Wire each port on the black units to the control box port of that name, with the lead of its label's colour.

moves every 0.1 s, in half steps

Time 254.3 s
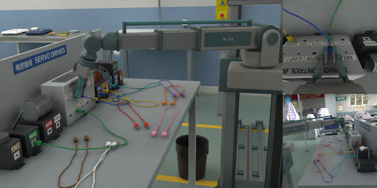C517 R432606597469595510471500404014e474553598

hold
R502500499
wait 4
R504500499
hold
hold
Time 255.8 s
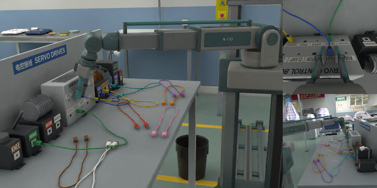C517 R433606597469595510471500404026e474553597

hold
hold
R498500501
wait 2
R510482497
R522466495
R539448490
R552444485
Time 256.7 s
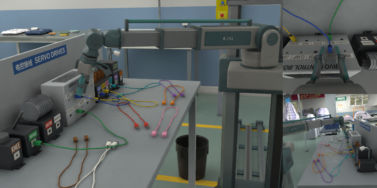C517 R435602596469595510471500404026e477550597

R562452482
R565464481
R562478482
R550490486
R532496490
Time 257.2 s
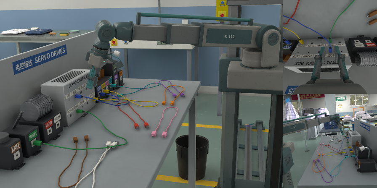C517 R447595593469594510471500404026e488544594

R517498494
hold
hold
hold
hold
B495500500
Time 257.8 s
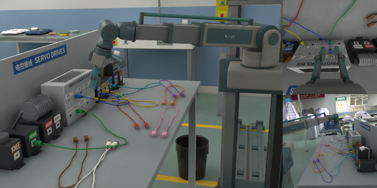C517 R449595592469595510471500404026e490543594

B487500500
B476500500
B467500500
B458500500
B451500501
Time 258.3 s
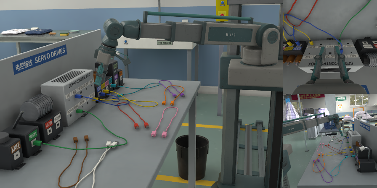C517 R454595607469595510471501404026e494543607

B444500501
B438500500
B434500500
B431499500
B429499501
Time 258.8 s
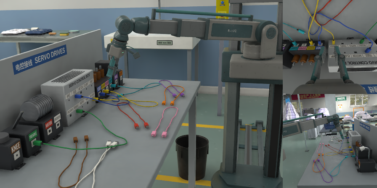C517 R463595639469595510471500404026e504543638

B429500501
B430501501
B433500500
B436500500
B442500500
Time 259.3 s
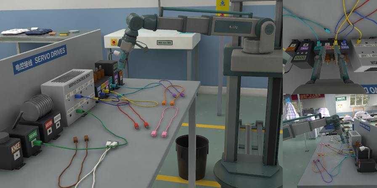C517 R474595674469595510471500404026e515543672

B448500500
B455500500
B463500501
B472500501
B482500500
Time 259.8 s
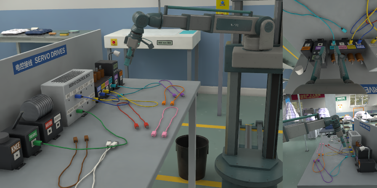C517 R480594693469595509472500404026e521543694

B492500500
hold
hold
hold
hold
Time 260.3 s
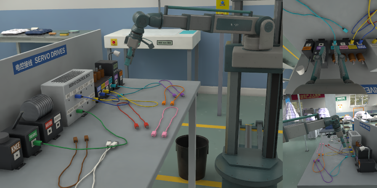C517 R480595693469595510472500404026e522543695

hold
hold
R517508482
R536516461500498500500
R559524437500488500500
R571528427500476500500
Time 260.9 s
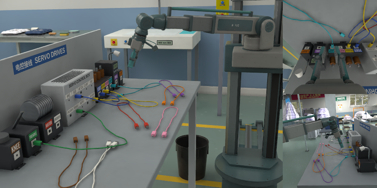C517 R485596689469595509473500404026e526545692

R571528429501464502500
R563526435501456502500
R554524445499452503500
R547520451498450501500
R544518454498450501500
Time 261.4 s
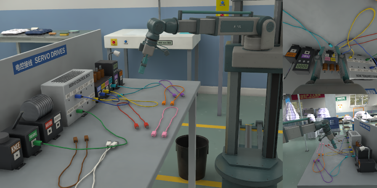C517 R498602675466594499505500400026e539550686

R544518454500450500500
R544520454501448502500
R544520454499448503500
R545520456499448503500
R544518454498450501500
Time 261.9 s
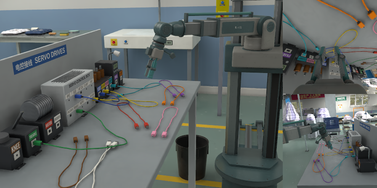C517 R507606666468594487540501408026e547553684

R544518454498450501500
R544518454498450501500
R544518454498450501500
R544518454498450501500
R542518455498448501500
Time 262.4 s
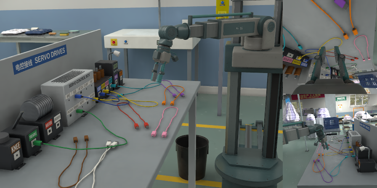C517 R515609656474593476569500427026e552557682

R542518455498448501500
R542518455498448501500
R544520454498450501500
R544522454498450501500
R543524452498452501500
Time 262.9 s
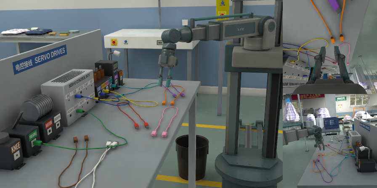C517 R524613647483593467590500456026e555560679

R547530449500454500500
R547536449500460500500
R537544459500472500500
R527546472498482501500
R513536487
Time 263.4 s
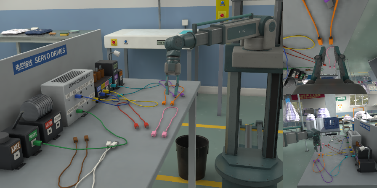C517 R531621639491593464597500477026e557566673

hold
R501508497
hold
hold
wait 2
R502518499501502497500
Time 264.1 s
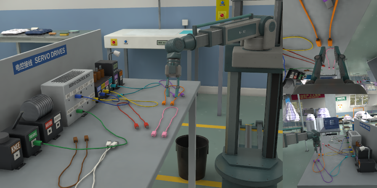C517 R532623638491593463597500478026e557569673

R502536499
R502546499
R502542499
R500528500
R500514500
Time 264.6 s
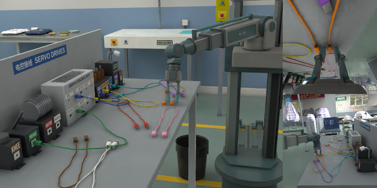C517 R532630638492593464597499477026e557574672

hold
R501502502500500500474
hold
hold
hold
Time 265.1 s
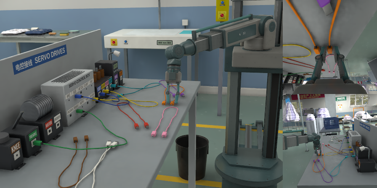C517 R532631638492593464597500477018e557575673

hold
hold
hold
hold
R499480498
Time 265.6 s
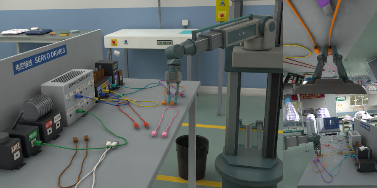C517 R532631638492593464597500477014e557575673

R499454498500502500500
R500420500500506500500
R499396503500512500500
R493382517500522500500
R483382533500532500500
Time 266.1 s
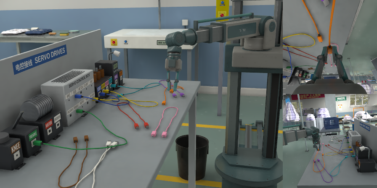C517 R531613639489593465595500469014e558562673

R472402555500540500500
R463430575500546500500
R455462588500548500500
R452484593501550502500
R451498596501550502500
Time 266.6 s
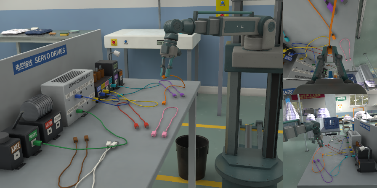C517 R524602655479593470581499441014e558551683

R451504596501550502500
R451506596500550500500
R451506596500550500500
R451506596500548500500
R451506596502548499500
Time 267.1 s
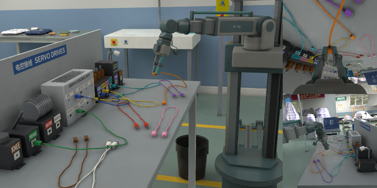C517 R514603674470593478557499418014e555552695

R451506596502550499500
R450506594503550501500
R450506594501550502500
R449506596501550502500
R449506596500550500500
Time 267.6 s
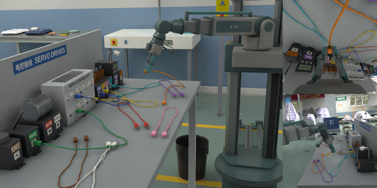C517 R504604693464593490525500403014e549553705

R451506596502550499500
R451506596502548499500
R450508594502548499500
R445510598500548500500
R440516601500548500500
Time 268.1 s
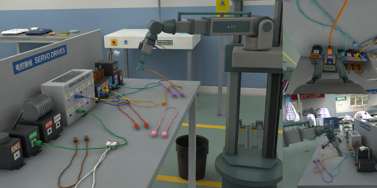C517 R494606712463593503492500400014e540554715

R433532599501544502500
R430548594503536501500
R433564572502524499500
R441572551502514499500
R455566529
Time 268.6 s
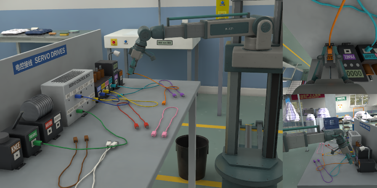C517 R481617728465593511472500404014e527562724

R465556515
R479536507
hold
hold
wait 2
R498500501
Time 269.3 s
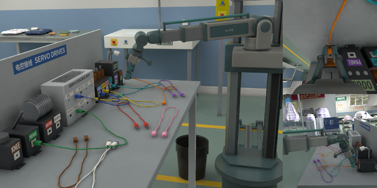C517 R478623730465593511471501404014e522568726

R492500502
R489500504
R486500502
R484500503
R485500505
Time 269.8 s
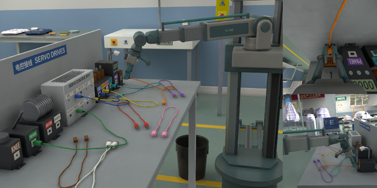C517 R475623730465593511471501404014e520568726

R485500505
R485500505
R487500504
R485500505
R481500506501500502500
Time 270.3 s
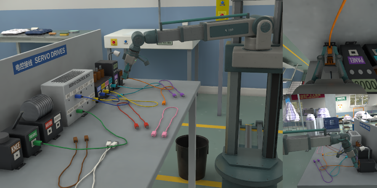C517 R473623731465593511471500404014e518568727

R479500507501500504500
hold
R485500505
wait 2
R496500501501500502500
R502500499
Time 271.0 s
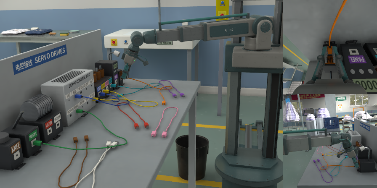C517 R472623731465593511471500404014e517568727

R504500499
hold
hold
R503500501499500498512
hold
